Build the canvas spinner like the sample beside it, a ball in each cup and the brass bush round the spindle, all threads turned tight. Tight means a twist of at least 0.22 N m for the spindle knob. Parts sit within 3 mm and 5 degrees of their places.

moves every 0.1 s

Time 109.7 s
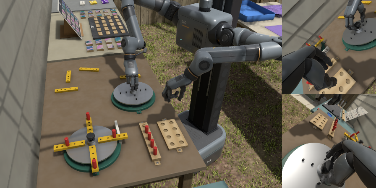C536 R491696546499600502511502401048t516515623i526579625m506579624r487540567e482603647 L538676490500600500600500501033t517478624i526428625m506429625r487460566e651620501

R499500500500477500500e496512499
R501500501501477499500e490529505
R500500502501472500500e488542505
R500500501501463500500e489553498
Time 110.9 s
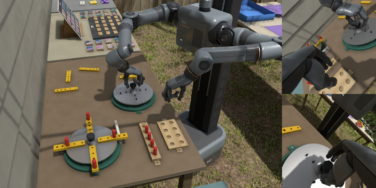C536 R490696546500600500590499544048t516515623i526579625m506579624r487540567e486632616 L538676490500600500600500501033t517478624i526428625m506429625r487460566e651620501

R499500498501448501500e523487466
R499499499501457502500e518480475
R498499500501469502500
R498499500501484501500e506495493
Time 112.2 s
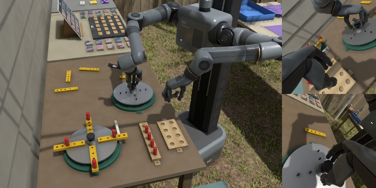C536 R490696546499600501542499591043t516516623i526576624m506577624r487540567e492630606 L538676490500600500600500501033t517478624i526428625m506429625r487460566e651620501

Rt500504500i500496500m500495500
Rt500504500i500496500m500495500
R500500500i500496500m500495500
Rt500503500i500496500m500495500
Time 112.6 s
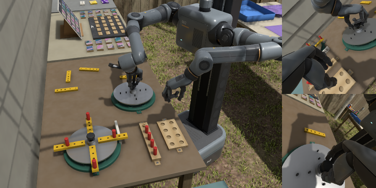C536 R490696546499600501542499591034t517521623i526571624m506571624r487540567e492630606 L538676490500600500600500501033t517478624i526428625m506429625r487460566e651620501

Rt500504500i500501500m500495500
Rm500501500
Rt501504499i500497499m500498499
R500500500500501500500t501515496i499491498m500492497r500500498
R500500500500511500500t502521495i499488498m500488496r500500497
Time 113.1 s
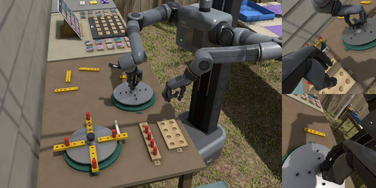C536 R490696546499600501542499591029t517524623i526570624m506568624r487540567e492630605 L538676490500600500600500501033t517478624i526428625m506429625r487460566e651620501

R500500500500524500500t502520495r500500497
R500500501499538501500t502521494i499489498m500489496r500500497
R500500501499548501500t502522493i499489497r500500497e482500525
R500500501499552500500r500500497
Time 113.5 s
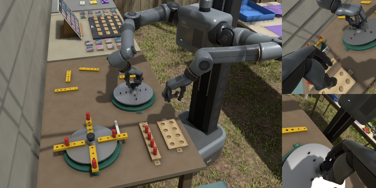C536 R490696546498600502588501548027t516524623i525569624m506567624r487540562e488631612 L538676490500600500600500501033t517478624i526428625m506429625r487460566e651620501

R501500501499553500500t503526491i499487496m500488495r500500497e478496541 Le500500500
R501500501499553500500t504528490i499486496m500487494r500500497
R501500501498554501500m500487495e481490549
R501500501498554501500r500501498
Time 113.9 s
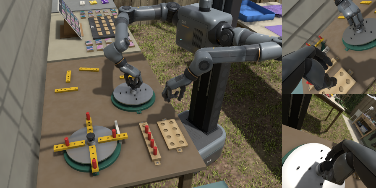C536 R490696546498600502595502468026t516524623i525568624m506567624r487540559e479628631 L538676490500600500600500501033t517478624i526428625m506429625r487460566e651620501

R501500502499553501500e492479547
R502501501499549500500
R502501501499544501500r500501499
R502501501499539501500e504469518
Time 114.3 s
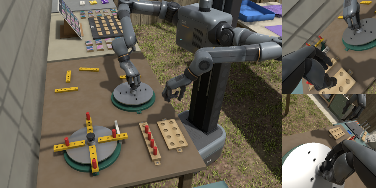C536 R490696546499600502551502414026t515524623i525568624m506567624r487541557e478619647 L538676490500600500600500501033t517478624i526428625m506429625r487460566e651620501

R501501501499533501500
R501501501499529501500t506529491r500501499e508470502
R502501501499527501500
R502501501500527501500
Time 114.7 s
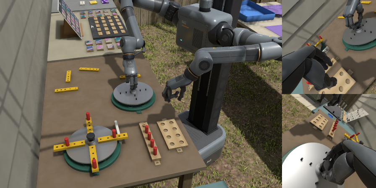C536 R490696546499600501508502400026t516525623i525568624m506567624r486543556e480607650 L538676490500600500600500501033t517478624i526428625m506429625r487460566e651620501

R503501501500531501500
R503501500499535501500
R503501500499540501500
R503501499499547501500e497513481
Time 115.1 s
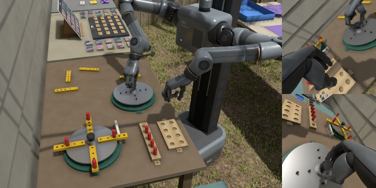C536 R490696546500600501453501412026t516525623i526569624m506567624r486543556e478615651 L538676490500600500600500501033t517478624i526428625m506429625r487460566e651620501

R502501499499551502500
R502501499500553502500e504506457
R502500498500554501500
R502500498500554502500e511509450
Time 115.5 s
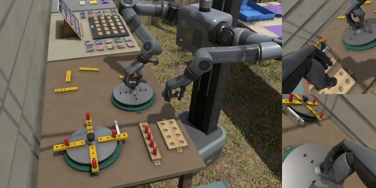C536 R490696546501600501404501474026t516525623i525569624m506567624r486543556e480618635 L538676490500600500600500501033t517478624i526428625m506429625r487460566e651620501

R502500498500549502500
R501500498500539502500
R501500499500526501500e509505478
R501500499501512501500
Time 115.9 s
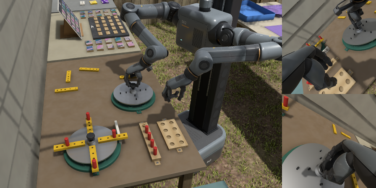C536 R491696546500600501403500523026t516525623i526569624m506567624r486543556e484622621 L538676490500600500600500501033t517478624i526428625m506429625r487460566e651620501

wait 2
R501501499t504522493i499488497m500489496
Rt502509498i500495499m500496498
Rt500499500i500501500m500501500
Ri500501500
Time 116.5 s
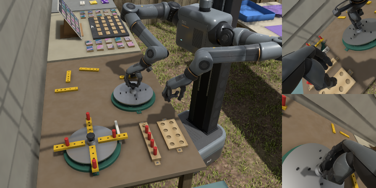C536 R491696546499600501403499526028t516525623i526570625m506569625r486543556e484622620 L538676490500600500600500501033t517478624i526428625m506429625r487460566e651620501

Rt500498500i500501500m500501500
R500501499t500498500i500501500m500501500
Rt500494500i500504500m500505500r500500501
R500501499500497500500t501491500i501509500m500510500r500499505
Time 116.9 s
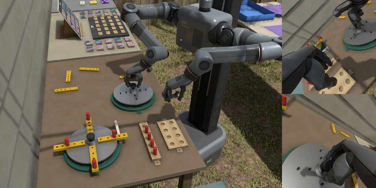C536 R491696546499600502403499525034t516522623i526573625m506572625r486543556e484622620 L538676490500600500600500501033t517478624i526428625m506429625r487460566e651620501

R500500500500487500500i501507500
R500499501500475500500t500496501i500502500m500504500r500499505
R500498501501461500500i500499500r500499505
R500499501501451499500i500499500m500499500r500499505e489489539
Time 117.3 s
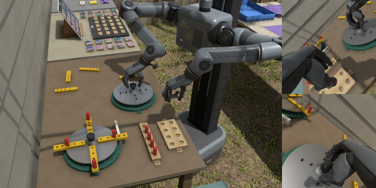C536 R491696545499600502402499479048t516514624i526578625m506579625r487541564e481620627 L538676490500600500600500501033t517478624i526428625m506429625r487460566e651620501

R500500501501448499500t500501500
R500500501501447499500e492494546
R500500501501446499500r500500501e496494542
R500500501500447499500e500490533
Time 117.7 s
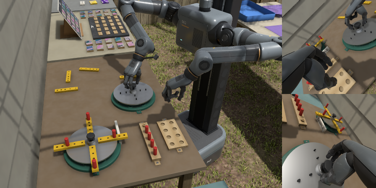C536 R491696546499600503448501415047t516515624i526578625m506579625r487540566e478616646 L538676490500600500600500501033t517478624i526428625m506429625r487460566e651620501

R500500501500453499500
R500500500500459499500e505479507
R499499500501464498500
R499498500501470499500
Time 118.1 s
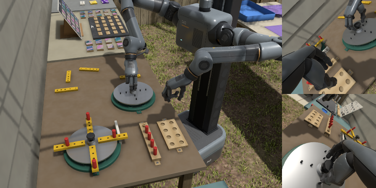C536 R491696546499600502505502400047t516515624i526578625m506579625r487540567e480607650 L538676490500600500600500501033t517478624i526428625m506429625r487460566e651620501

R499499499500474500500
R499500500500476500500e497509497
R500500500500476499500e490530505
R500500501501470499500e488545503
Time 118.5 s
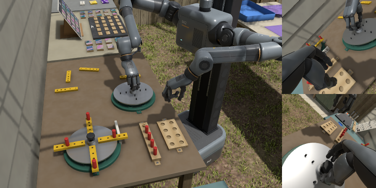C536 R491696546499600501537501407047t516515624i526578625m506579625r487540567e480610648 L538676490500600500600500501033t517478624i526428625m506429625r487460566e651620501

R500500501501462500500e491547495
R500500501501455500500
R500500500501450499500
R500500499501447499500
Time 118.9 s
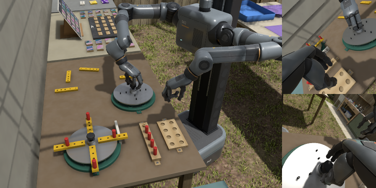C536 R490696546499600501590501457047t517515624i526578625m506579625r487540567e477627640 L538676490500600500600500501033t517478624i526428625m506429625r487460566e651620501

R500500499501446500500e511514450
R500500500502446500500e517504447
R499499499502446501500e521499448
R499500499502446501500
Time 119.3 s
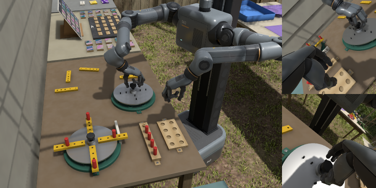C536 R490696546500600500593500537047t516515624i526578625m506579625r487540567e484631619 L538676490500600500600500501033t517478624i526428625m506429625r487460566e651620501

R500500499502446501500e523498460
R500500499501449501500e522488469
R499499500501459502500e517480478
R499499500501471502500
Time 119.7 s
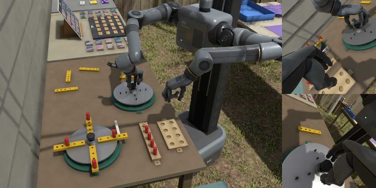C536 R491696546500600501549499587047t516515624i526578625m506579625r487540567e492627606 L538676490500600500600500501033t517478624i526428625m506429625r487460566e651620501

R499499500501485501500e506493495
hold
hold
R499500500500500501500
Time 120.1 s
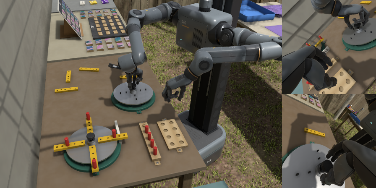C536 R490696546500600502542499591047t516515624i526578625m506579625r487540567e494626604 L538676490500600500600500501033t517478624i526428625m506429625r487460566e651620501

R500500500
Re498507501
Re497510502
Rt500503500i500497500m500497500e497512505
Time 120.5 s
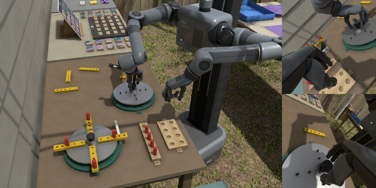C536 R490696546499600502542499591047t516515624i526578625m506579625r487540567e493628605 L538676490500600500600500501033t517478624i526428625m506429625r487460566e651620501

R499501500t500505500i500495500m500495500
Ri500495500m500495500
Rt500505500i500495500m500495500
Rt500505500i500495500m500495500
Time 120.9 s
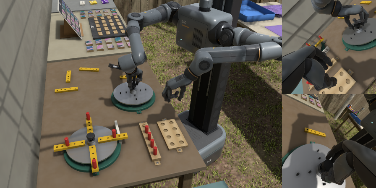C536 R490696546499600502542499591035t517521624i526572625m506572625r487540567e493630605 L538676490500600500600500501033t517478624i526428625m506429625r487460566e651620501

R500500501i500495500m500495500
Rt500505500i499495500m500495500
Rt500501500i500500499m500494500
Rt501507498i500497499m500497499
Rt502520495i499491498m500493497r500500497
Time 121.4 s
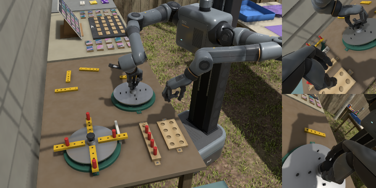C536 R490696546499600502542499591029t516523624i526569624m506568625r487540567e493630605 L538676490500600500600500501033t517478624i526428625m506429625r487460566e651620501

R500500500500502500500t503529491i499486497m500488495
R500500500500512500500t502523494i499489498m500490496r500500497
R500500501499525500500t503523493i499488497m500489496r500500497
R500500501499539500500t503523493r500500497
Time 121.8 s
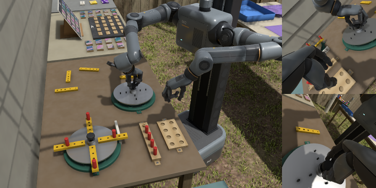C536 R490696546499600501564500576027t516524624i525569625m506568625r487540562e491631607 L538676490500600500600500501033t517478624i526428625m506429625r487460566e651620501

R500501501499549500500t504524493i499488497r500500497e483500524
R501501501499552501500t504525493i499487497r500500497
R501500501499553501500t504528491i499486496m500487495e478495542 Le500500500
R501501501498554500500t505531489i499485495m500486494r500501497
